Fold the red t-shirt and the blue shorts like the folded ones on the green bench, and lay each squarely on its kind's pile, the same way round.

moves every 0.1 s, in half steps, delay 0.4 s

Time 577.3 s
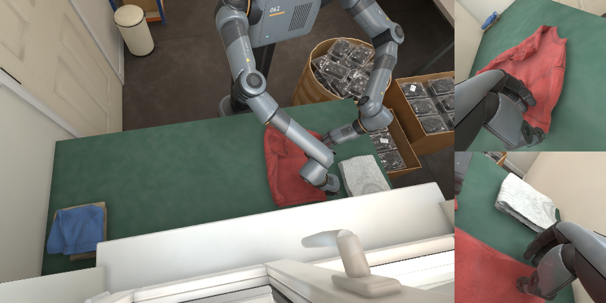C568 R602734309502600497600497491029t517524624i526570625m506570625r485570621e521655371 L617735360500600500596500527036t516479624i526427625m506427625r485427621e665674447

R506518501 L500520500
R506520501 L500522500
R506518501 L500520500
R504514500 L500514500
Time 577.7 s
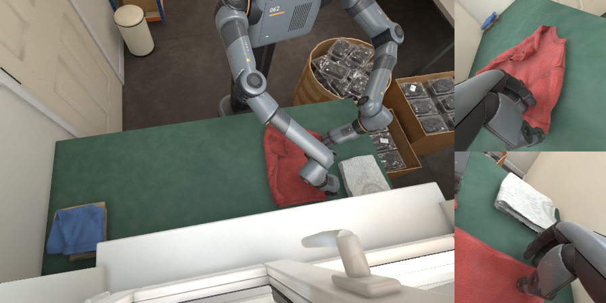C568 R602734309502600497600497491029t517524624i526570625m506570625r485570621e521656371 L617736360500600500596500527036t516479624i526427625m506427625r485427621e665674447

R502512502 L500510500
Rt500501500 L502512500
R502510500
R502508500 L502510500i500499501
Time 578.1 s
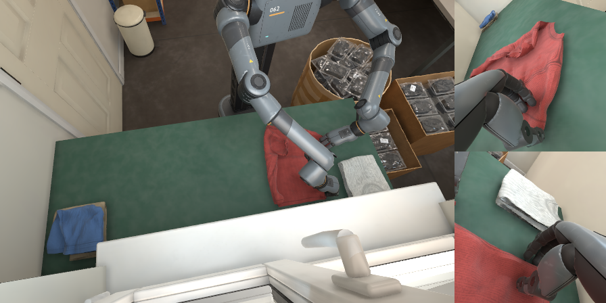C568 R603738309502600497600498491031t517523624i526570625m506570625r485570621e525658373 L617740360500600500596500527035t516479624i526427624m506427624r485427621e664676447

hold
Rt501502500 Lm500499501
L504508502i500498501
hold
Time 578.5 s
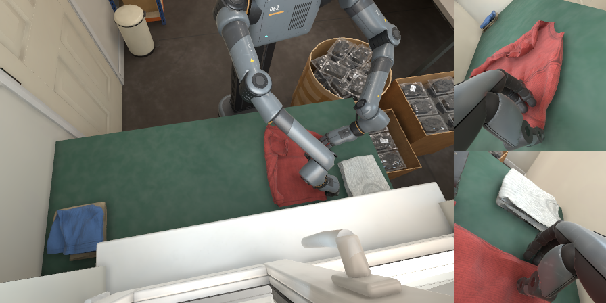C568 R603738309502600496600498491031t516523624i526570625m506570625r485570621e526658373 L617740360499600499596501527035t516479624i526428624m506428624r485427621e664676447

Lm500499500
R500510500t501503499 L500510500
Li500498500
hold
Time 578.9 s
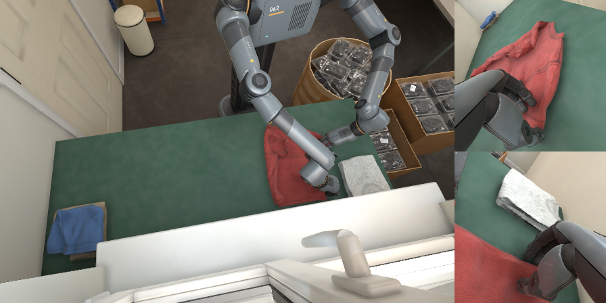C568 R603738309502600496600498491031t517523624i526570625m506570625r485570621e526658373 L617740360499600499596501528036t516479624i526428625m506427625r485427621e664676447

hold
R502508500 Li500498500
Rt500503500i500497500m500497500r500498500 Lt500496500i500502500m500502501r500504500
Rt500504501i500495500m500494500r500496500 Lt500494500i499508500m500508500r501506500
Ri500495500 Li499510500m500511500
Rt500505500i500495500m500495500r500496500 Lt500495500i499506500m500506500r501506500
Rt500507500r500496500 Lt500495500i500501500m500505500r500505500
R504510500 L508510501i500500499
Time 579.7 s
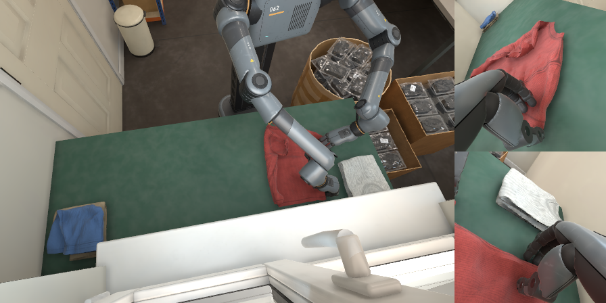C568 R603738309502600496600498491028t517523623i525567625m506567625r486568621e526658373 L616740360499600499596501528031t517476624i526429625m506429625r485431621e664676447

Rt501510498i500496499m500497499r501493500 Lt501494498i499507498m500503499r500505499
R504510500t502523493i499488496m500493497r501492500 Lt502482494i499516496m500506497r500505500
R504508500t503530490i499485495m500491497 L506510501t503472488i498521494m500509496
Rt502520493i499491497m500495498 Lt503478490
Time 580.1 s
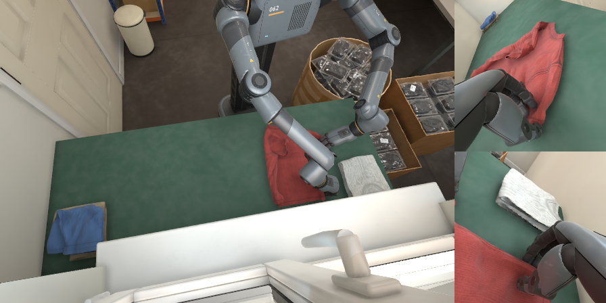C568 R603738309502600496600498491022t517524625i525562625m506563625r486563621e526658373 L616740360499600499596501527020t517471624i526431625m506436625r486437621e664676447

Rt501507498i500497500m500498500r500498500 L506508501t502489495i499511496m500504499r500502500
R502506500t501502500i500498500m500500501r500498500 Lt501495498i499509497m500502500
Rt501500500i500499500r500498500 Lt501498500i499508498m500501501r500503500
R502506500t501499501r500497500 Lt500502502i500506499m500500501
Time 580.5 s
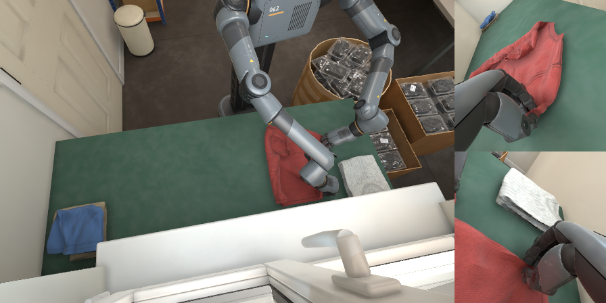C568 R603739309502600497600498491000t517540621i524554622m506556623r487556621e526659373 L616740360499600500596501527000t517455618i525441623m506443622r486442621e664676447

R500508500t500498501i500500501 L504510500t500504503i500504500
Rt500497502i500501501 Lt500505503r500502500
Rt500496502m500500501 Lt500505502i500503500m500500501
Rr500499500 Lt500504501i500502500r500502500
hold
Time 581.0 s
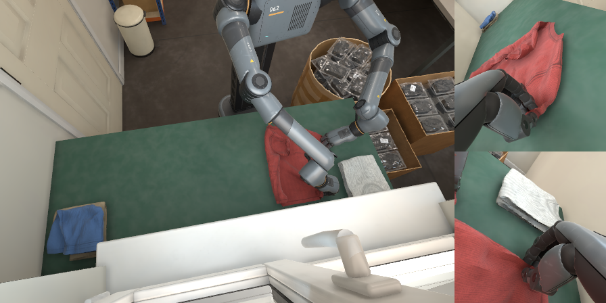C568 R603739309502600496600497491000t517539621i524555624m506556624r487552621e526659373 L616740360499600500596501528000t517458621i525441624m506443623r487445621e664676447

Ri500499500m500499500r500499500 Lt500502501r500502500
Rr500499500 Lt500502501i500501500
Rt501499501i500498500m500498500 Lt500499500i500502500
Rt502510497i499492497m500495498r500499500 L506510501t501487495i499509497m500504499
Rt503522490i499485493m500492496 Lt503474489i499516494m500507497
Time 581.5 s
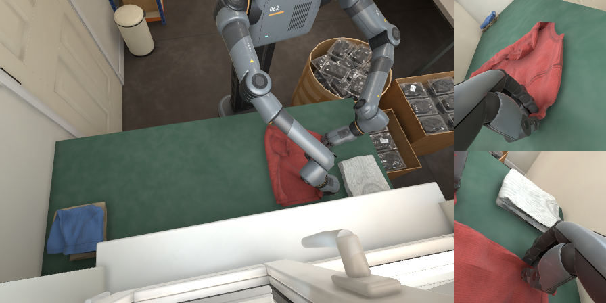C568 R603738309502600496600497491001t517539622i524555624m506556624r487551621e526659373 L616740360499600499596501527004t517463623i525442624m506444624r487448621e664676447

Rt505531484i498480491m500489495r500499500 L506508501t504470484i498520491m500510496
Rm500490495r500499500
R502506498i498481491 Lt505473485i498521491m500509496r500501500
R504506498t505530484i498480490m500489495r500498500 L506510501
Lr500502499
